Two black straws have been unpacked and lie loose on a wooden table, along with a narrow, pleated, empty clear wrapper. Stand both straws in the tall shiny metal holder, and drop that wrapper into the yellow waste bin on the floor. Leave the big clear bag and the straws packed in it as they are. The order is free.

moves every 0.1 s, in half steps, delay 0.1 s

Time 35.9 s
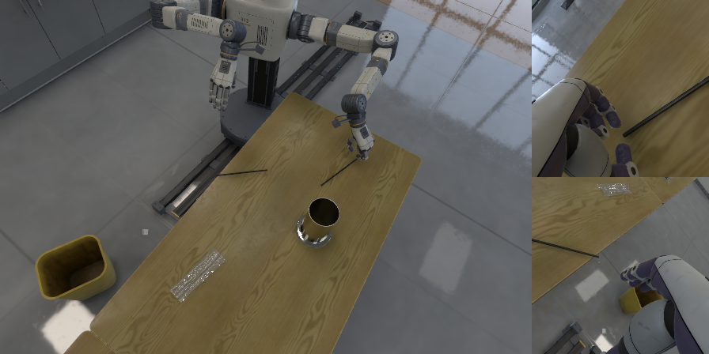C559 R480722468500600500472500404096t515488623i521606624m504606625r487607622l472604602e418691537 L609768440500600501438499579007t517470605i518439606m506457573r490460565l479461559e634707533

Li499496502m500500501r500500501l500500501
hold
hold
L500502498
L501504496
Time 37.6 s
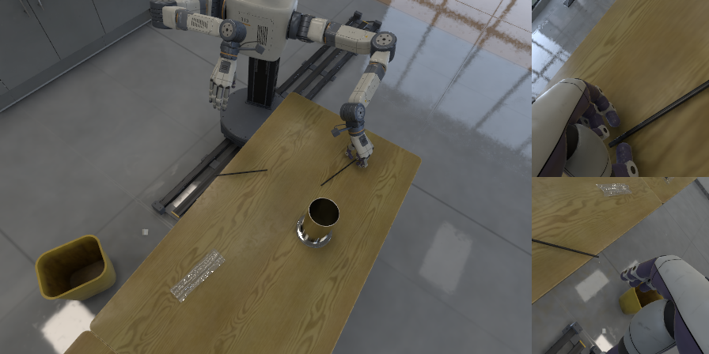C559 R480722468500600500472500404096t515488623i521606624m504606625r487607622l472604602e418691537 L610774436500600500437500578011t517471607i517435608m506457574r490460566l478461560e631706529

L500512500
L500512500502500500500
L500500500502500500500
hold
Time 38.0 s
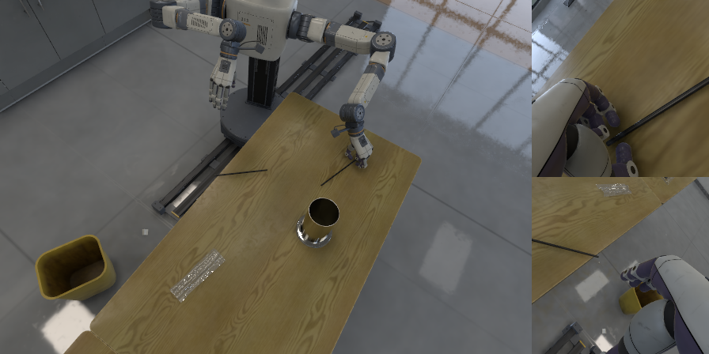C559 R480722468500600500472500404096t515488623i521606624m504606625r487607622l472604602e418691537 L610775437500600500437500578010t517471606i518435607m506457574r490460566l478461560e631706528

L500500500
hold
Li500499500
hold
Lt500495500i501505500
hold
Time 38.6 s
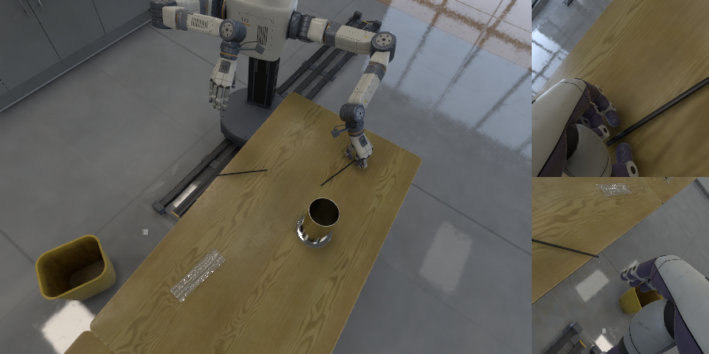C559 R480722468500600500472500404096t515488623i521606624m504606625r487607622l472604602e418691537 L610775437500600500437500578011t517471607i518434607m506457574r490460566l478461560e631706528

hold
Li500505500
Lt500499500i500505500
Lt500498500i500505500
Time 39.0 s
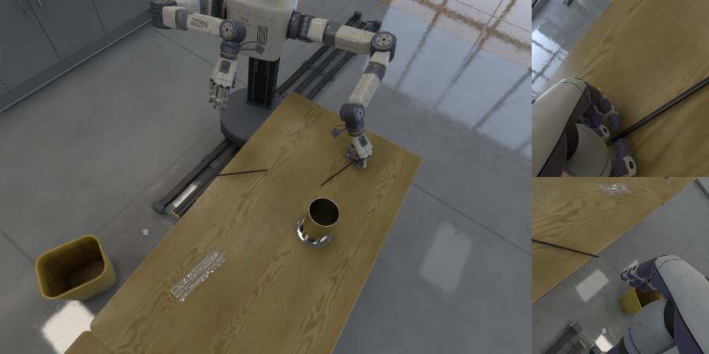C559 R480722468500600500472500404096t515488623i521606624m504606625r487607622l472604602e418691537 L610775437500600500437500578002t517466607i518441608m506457574r490460566l478461560e631706528

Lt500497500i501505500
Lt500497500i501505500
Lt500497500i500505500
Lt500501499i500501500
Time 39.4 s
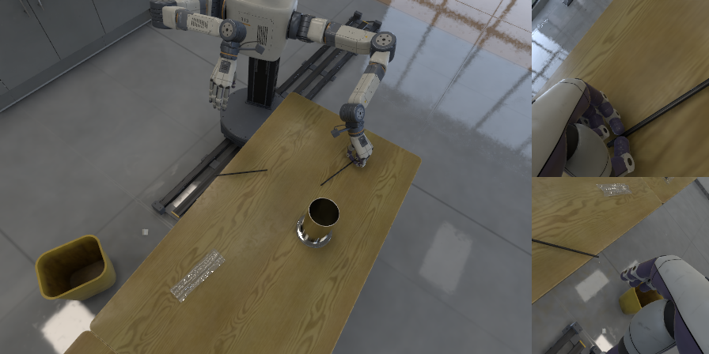C559 R480722468500600500472500404096t515488623i521606624m504606625r487607622l472604602e418691537 L610775437500600500437500578000t517464607i519447608m506457574r490460566l478461560e631706528

Lt500499498i500502498m500500499r500500499l500500499
L502504500t501497497i501503497m500500497r500500497l501500497
hold
L500502500t501496499i501504499m500500497r500500497l501499497
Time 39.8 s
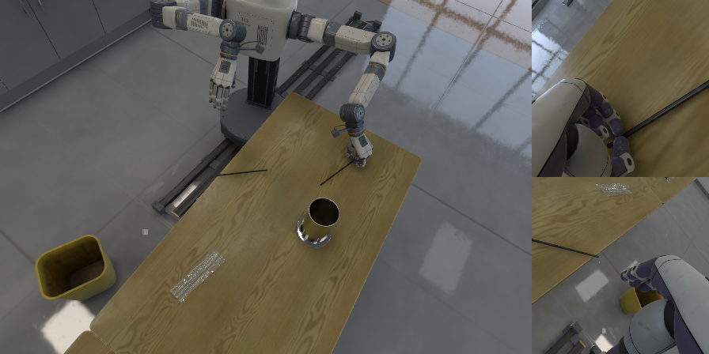C559 R480722468500600500472500404096t515488623i521606624m504606625r487607622l472604602e418691537 L610775437500600500437500578000t518464606i519447607m506457572r490460564l479461558e631706528

Lt500496499m500500497r500500497l501500497
L500504500m500500497r500500497l500500498
Lm500500497r500500497l500500498
L500504500
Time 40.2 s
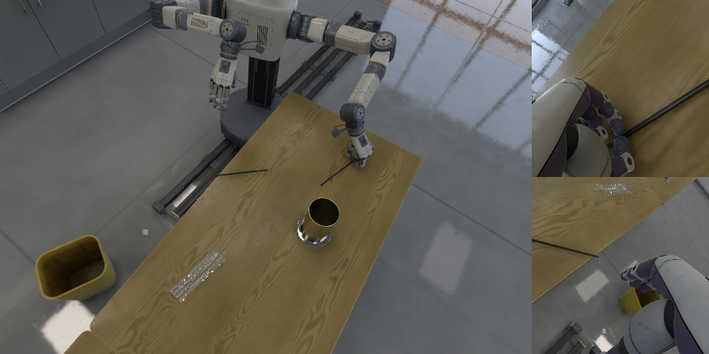C559 R480722468500600500472500404096t515488623i521606624m504606625r487607622l472604602e418691537 L610775437500600500437500578000t518464606i520448608m506456568r490460560l479460555e631706528

Li500503498m500500497r500499498l500499498
hold
hold
L500498500m500499499r500499499l500499499
L500492500
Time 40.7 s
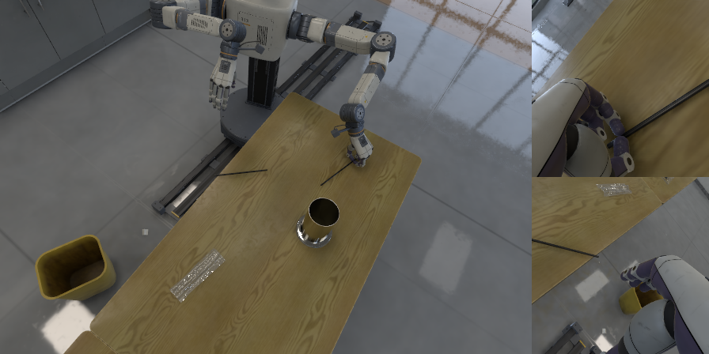C559 R480722468500600500472500404096t515488623i521606624m504606625r487607622l472604602e418691537 L610775437500600500437500578000t517464606i519447608m506456565r490459558l478460553e631706528

L500476498501502496500
L502456498503504492500
L502434498506506487500
L505416497507508481500
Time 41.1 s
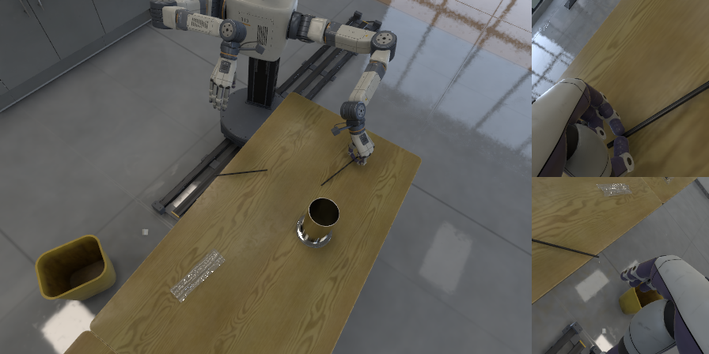C559 R480722468500600500472500404096t515488623i521606624m504606625r487607622l472604602e418691537 L610770436502600501438501579000t517464606i519447608m506456564r490459558l478459552e631705529

L507404493510510475500
L511398492511512471500
L516398490513514468500
L522402489513514468500
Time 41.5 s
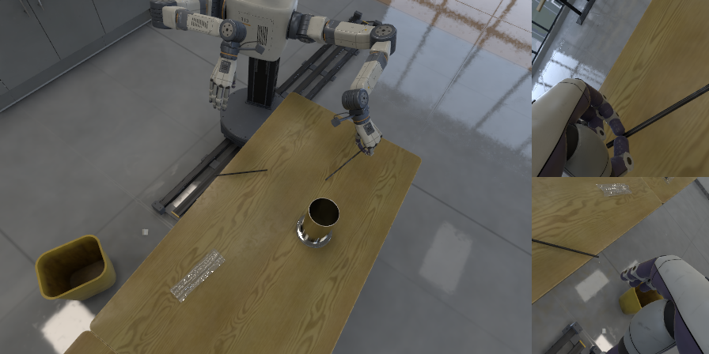C559 R480722468500600500472500404096t515488623i521606624m504606625r487607622l472604602e418691537 L612750435520598507445505583000t518464606i519447608m506456564r490459558l478459552e627696527

L526406488513514468500e475464492
L531406487511514467500
L535408485511514467500
L537410484513514468500
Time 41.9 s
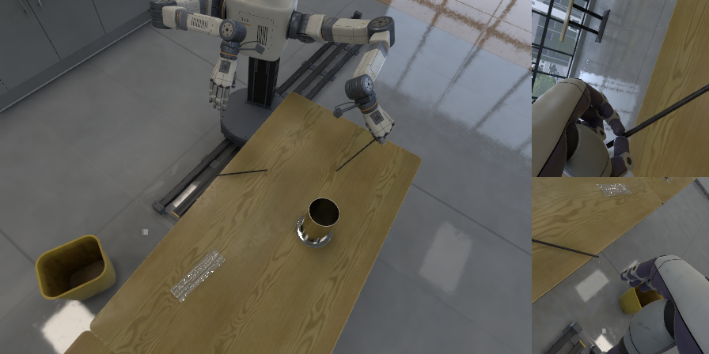C559 R480722468500600500472500404096t515488623i521606624m504606625r487607622l472604602e418690537 L619728433544589513456509589000t518463606i519447608m506456564r490459558l478459552e621687525

L541414484513514468500
L545414483511516467500
L550416482511516467500
L554422481511514467500
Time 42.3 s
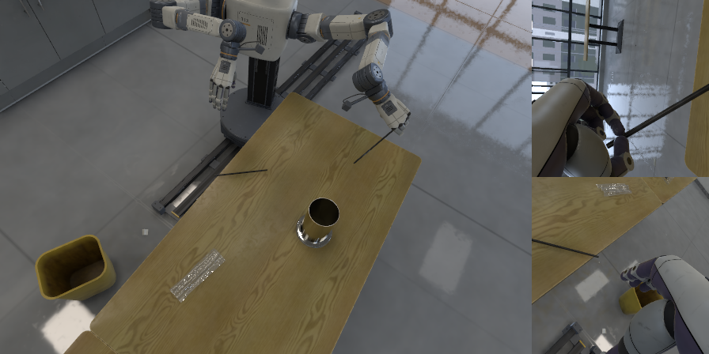C559 R480722468500600500472500404096t515488623i521606624m504606625r487607622l472604602e418691537 L629709430565575515468509594000t518463606i519447608m506456564r490459558l478459552e615680524

L558426477511514467500
L565430476511514467500
L571438477511516467500
L573448476511516467500t500497499i501504497r499499499
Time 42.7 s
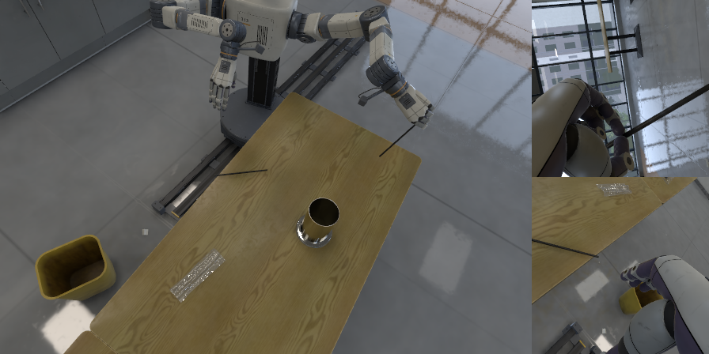C559 R480722468500600500472500404096t515488623i521606624m504606625r487607622l472604602e418691537 L642691425582556513480506598000t518463606i519447608m506456564r490459558l478459552e611677523

L573460478511514471500
L564474478510510475500
L547486484507508481500
L530492489504506488500
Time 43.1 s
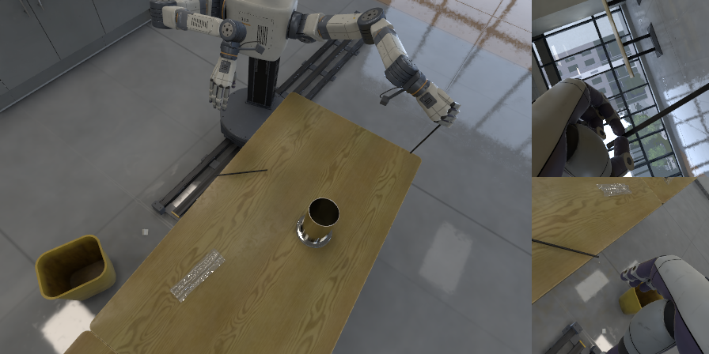C559 R480722468500600500472500404096t515488623i521606624m504606625r487607622l472604602e418691537 L658681420593537509490501600000t518464606i519447608m506456565r490458557l478459552e609678520

L515496496501504494500
L504500499
hold
hold
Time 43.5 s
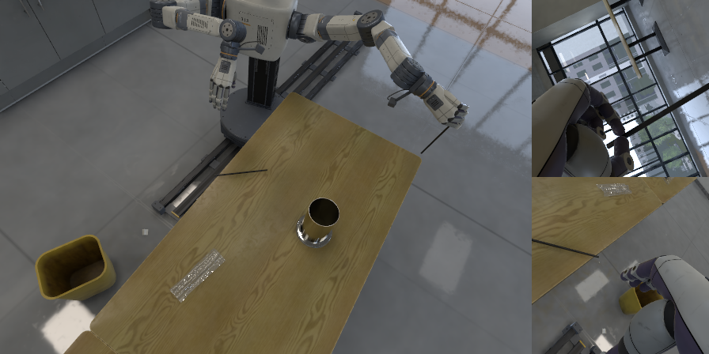C559 R480722468500600500472500404096t515488623i521606624m504606625r487607622l472604602e418691537 L662680419595531507493499600000t518464606i519447608m506456565r490458557l478459552e609679519

L500500500
hold
B502500496
B508498484
B516494467
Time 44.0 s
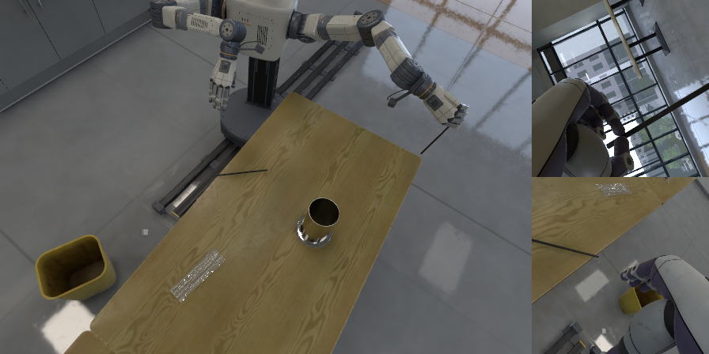C559 R480722468500600500471500404096t515488623i521606624m504606625r487607622l472604602e418691537 L661680418595531506494499600000t518464606i519447608m506456565r490458557l478459552e609679519

B523491451
B528491441
B532492436
B532494436
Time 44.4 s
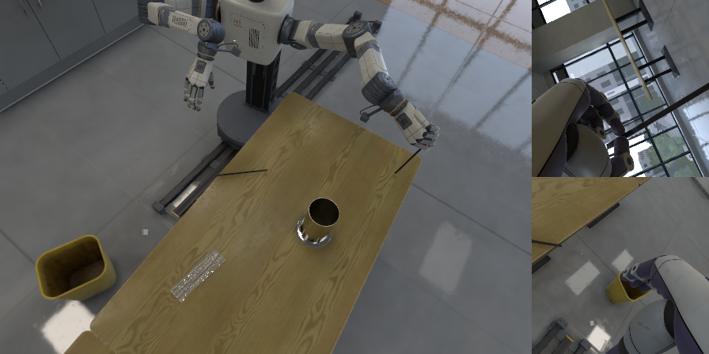C559 R455722466500600500459500409096t515488623i521606624m504606625r487607622l472604602e403691543 L628680392595531493507499600000t518464606i519447608m506456565r490458557l478459552e590679499

B529496442
B523497452
B516498466
B508500484
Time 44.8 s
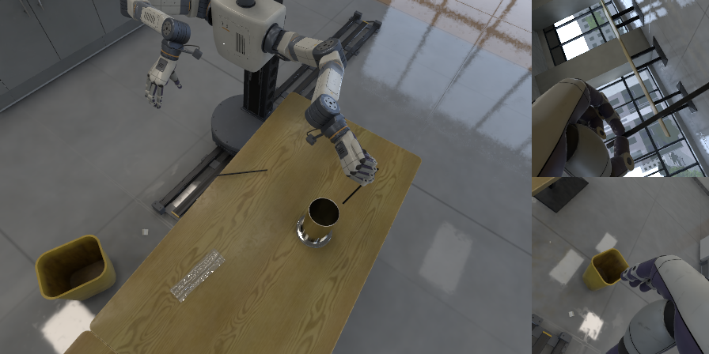C559 R424723466500600500443500418096t515488623i521606624m504606625r487607622l472604602e387691551 L581681362592531477525499597000t518464606i519447608m506456565r490458557l478459552e563679475

hold
hold
hold
hold
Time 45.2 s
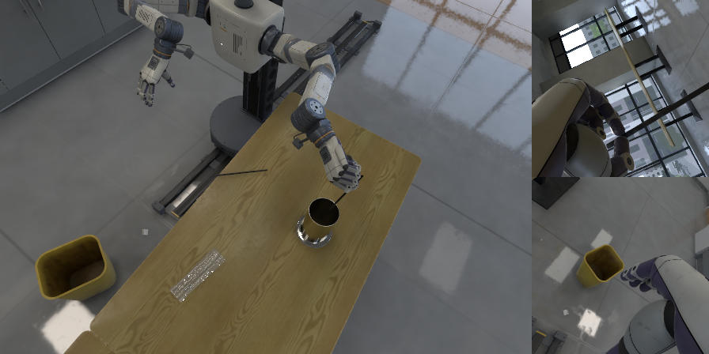C559 R420722467500600500441500419096t515488623i521606624m504606625r487607622l472604602e385691553 L575681359591531474527499596000t518464606i519447608m506456565r490458557l478459552e559679472

hold
hold
hold
hold
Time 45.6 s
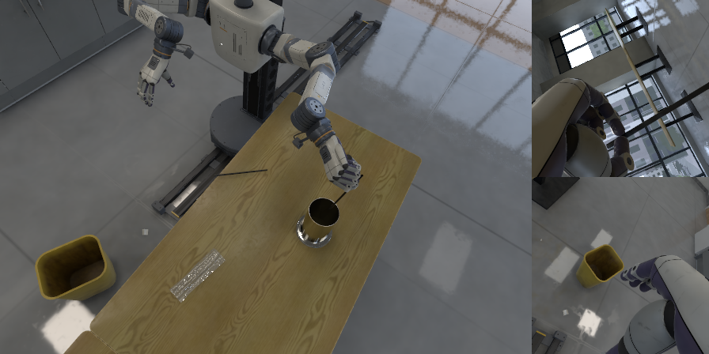C559 R420722467500600500441500419096t515488623i521606624m504606625r487607622l472604602e385691553 L574680359591531474528499596000t518464606i519447608m506456565r490458557l478459552e559679472

hold
hold
L496506499502500502500
L492514501
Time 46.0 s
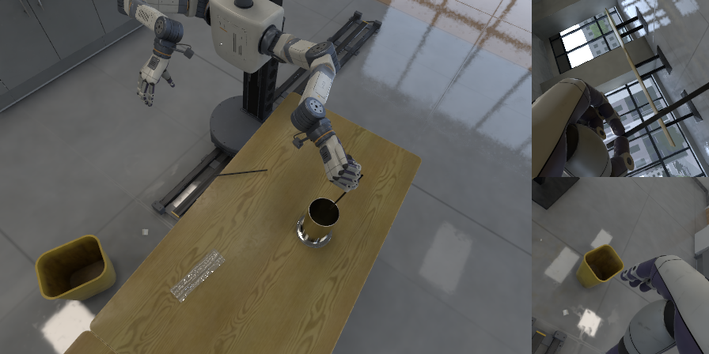C559 R420722467500600500441500419096t515488623i521606624m504606625r487607622l472604602e385691553 L574680359591531474528499596000t518464606i519447608m506456565r490458557l478459552e559679472

L488528502504502503500
L488544502505502505500
L488562500
L490578500502500502500
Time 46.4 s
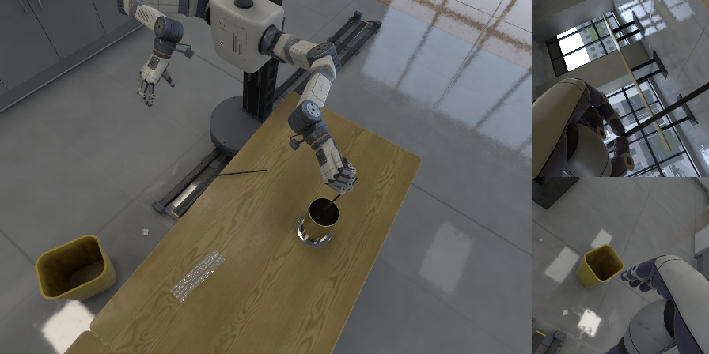C559 R420722467500600500441500419096t515488623i521606624m504606625r487607622l472604602e385691553 L572686359590534474529498596000t518464606i519447608m506456564r490458557l478459552e560680472

L490584500502502502500
L492584501
L492584501502500502500
L494582501
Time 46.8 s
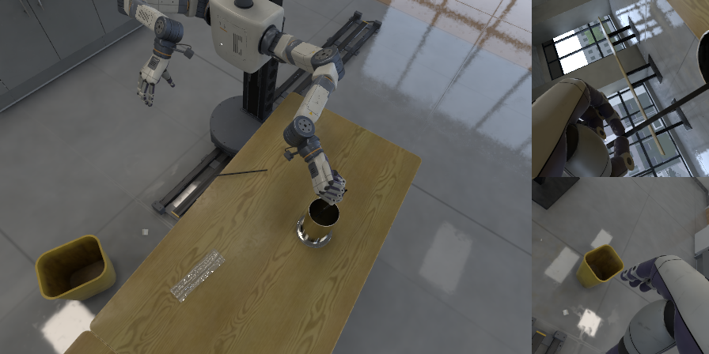C559 R420722467500600500441500419096t515488623i521606624m504606625r487607622l472604602e385691553 L569703359590535473529497596000t518464606i519447608m506456564r490458557l478459552e565685471

L494570501
L496560501
L496544501
L498530502
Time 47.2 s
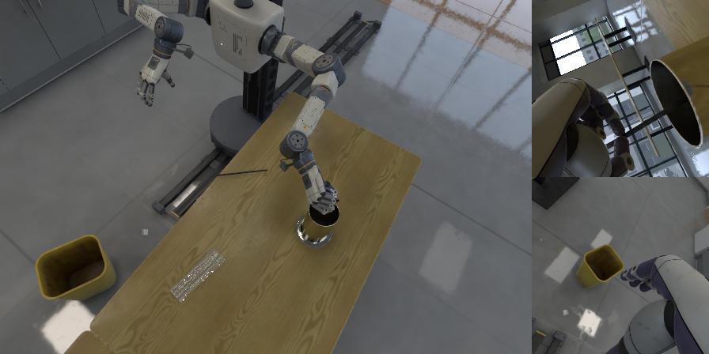C559 R420722467500600500441500419096t515488623i521606624m504606625r487607622l472604602e385691553 L568719360590536474529497596000t518464606i519447608m506456564r490458557l478459552e566689469

L498518502
L500510500
L500504500
hold
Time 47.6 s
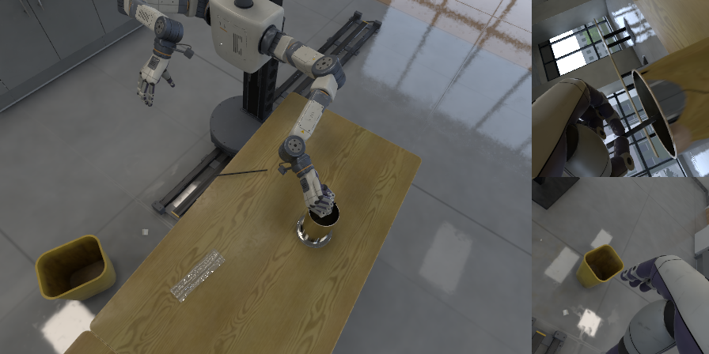C559 R420722467500600500441500419096t515488623i521606624m504606625r487607622l472604602e385691553 L568724360589536474529497596000t518464606i519447608m506456565r490458557l478459552e566690469

hold
Lt500499500i500502499
L502500498t500499500i500501500
Lt500502500i500498500
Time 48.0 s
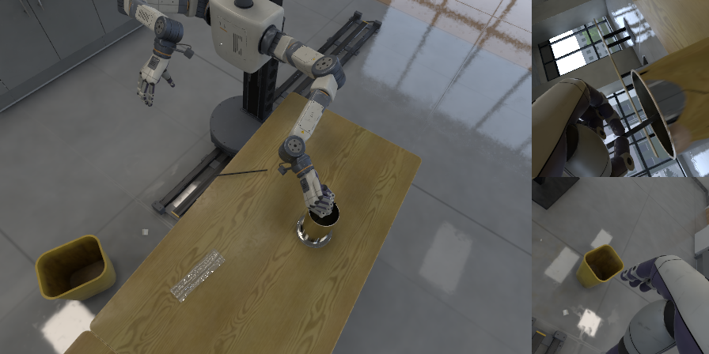C559 R420722467500600500441500419096t515488623i521606624m504606625r487607622l472604602e385691553 L568724360589536474529497596000t518464607i519447608m506456564r490458557l478459552e566690469

Lt500505501i500495500
Lt500511500i499487500m500500502r500500502l500500502
Lt500507501m500501505l500501504
Lt500503499i499493500m500501507r500502506
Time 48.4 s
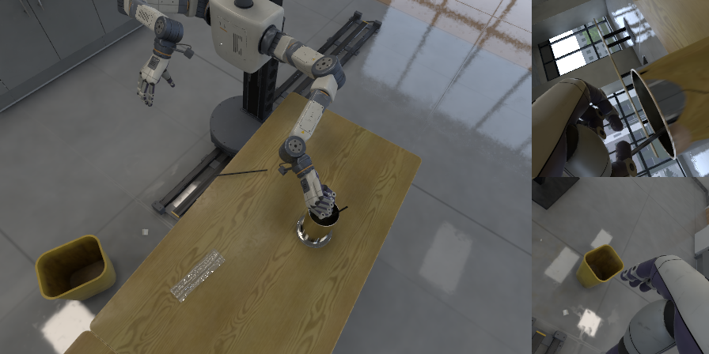C559 R420722467500600500441500419096t515488623i521606624m504606625r487607622l472604602e385691553 L568724360589536474529497596009t518471607i519439608m506456566r490458558l478459553e566690469

Lm500500506r500501504l501502504
Lt500499499m500500504r500499504
Lm500500503r500500502l501501503
Lr500501503
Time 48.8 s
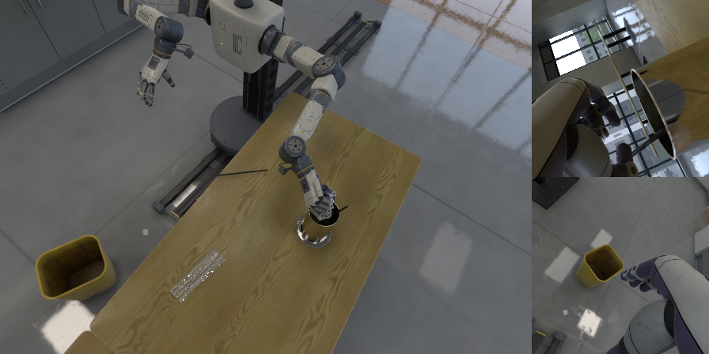C559 R420722467500600500441500419096t515488623i521606624m504606625r487607622l472604602e385691553 L568724360589536474529497596011t518472606i518435608m506456573r490459563l478461558e566690469

L500498500
L498490502
L495478503
L488466510
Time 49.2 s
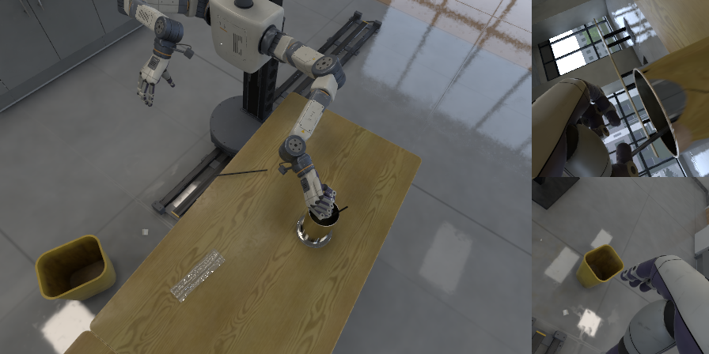C559 R420722467500600500441500419096t515488623i521606624m504606625r487607622l472604602e385691553 L568723360589536474529497596011t518471606i518435608m506457574r490460566l479461559e566690469

L478460523501498504500
L467458537500496510500
L457464552501494516500
L449480565502492525500
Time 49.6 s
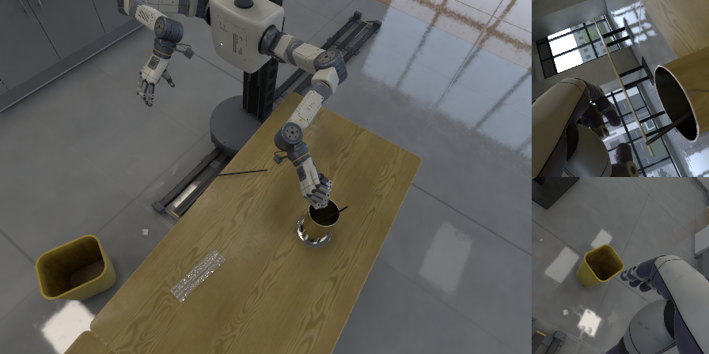C559 R420722467500600500441500419096t515488623i521606624m504606625r487607622l472604602e385691553 L562714366588541476527498596011t518471606i518435608m506457574r490460566l479461559e567686471

L446498570501490529500
L446514572501488533500
L446526572502486535500
L447534572502486535500
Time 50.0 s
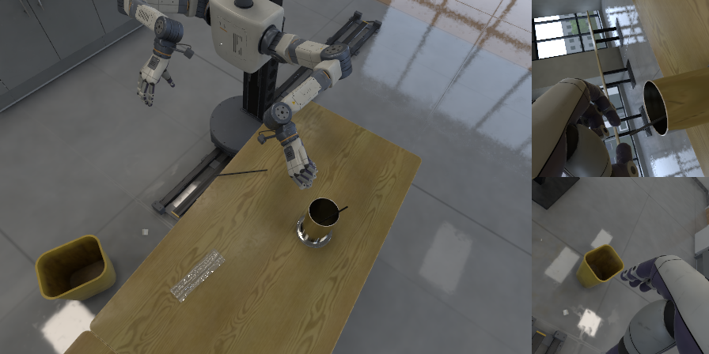C559 R420722467500600500441500419096t515488623i521606624m504606625r487607622l472604602e385691553 L550715381578559482521503598011t518471606i518435608m506457574r490460566l479461559e572683476

L448540570502486535500
L450546567504486537500
L453550565504486537500
L455556564502486537500
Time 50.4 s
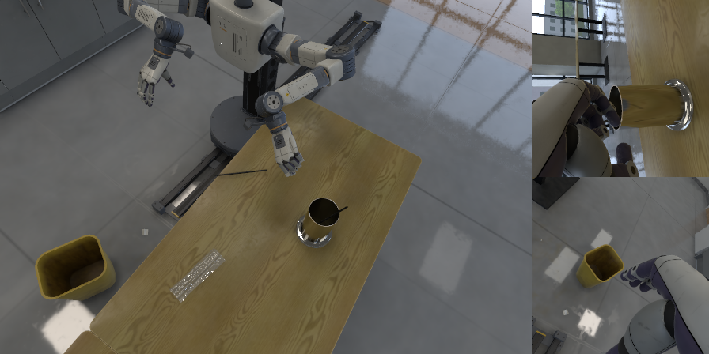C559 R420722467500600500441500419096t515488623i521606624m504606625r487607622l472604602e385691553 L538725397561578489510506599011t518471606i518435608m506457574r490460566l479461559e576685477

L457560562502486535500
L460564558504488535500
L460568556504488535500e525542498
L463572553502488537500
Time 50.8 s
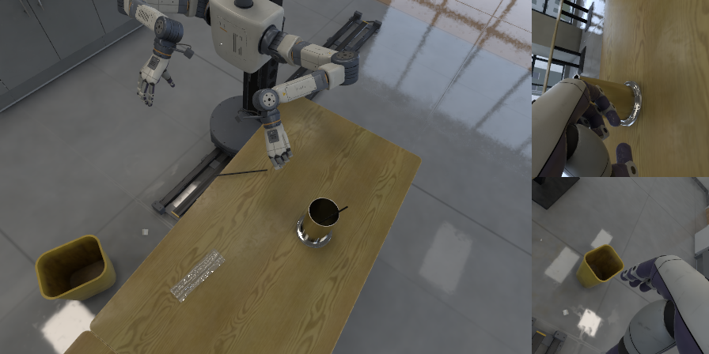C559 R420722467500600500441500419096t515488623i521606624m504606625r487607622l472604602e385691553 L528738410540592495499506600011t518471606i518435608m506457574r490460566l479461559e581691478

L468574549502486535500
L470580544502488535500
L475582538503488533500
L481576529501490529500
